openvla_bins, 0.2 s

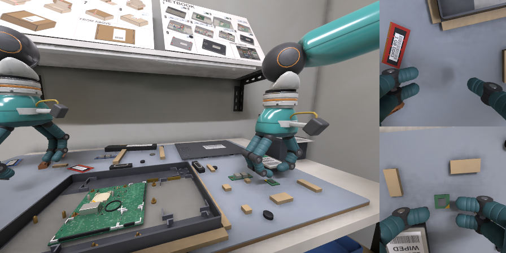R 187 106 286, 0 99 14, -97 4 -24, 29, tips 0 -24 129, 12 23 130, -12 23 130. L -339 84 274, 1 99 14, 1 14 -99, 60, tips 0 40 138, 12 -38 139, -12 -37 139. Base. Head 0 8. Camera 975, 0 -99 -14

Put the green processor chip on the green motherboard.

129 134 129 128 128 128 62 128 128 128 128 128 128 128 128 128 128 128 128 128 128 128 121 128 128 128 128 128 128 128 128 128 128 128 128 128 128
